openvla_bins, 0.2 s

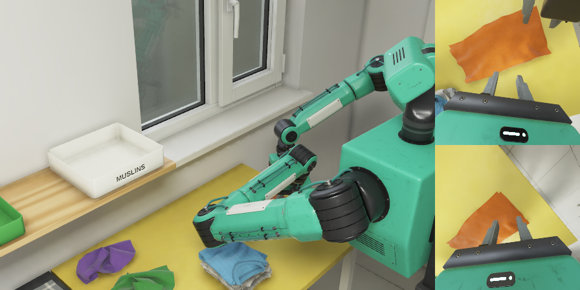R 239 142 1894, 3 90 44, 99 -10 12, 40. L 223 200 1778, -17 76 63, 98 4 22, 40. Base. Camera 1907, 0 -87 -49

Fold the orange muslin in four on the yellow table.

124 126 132 122 115 115 92 135 124 135 130 115 116 93 128 128 128
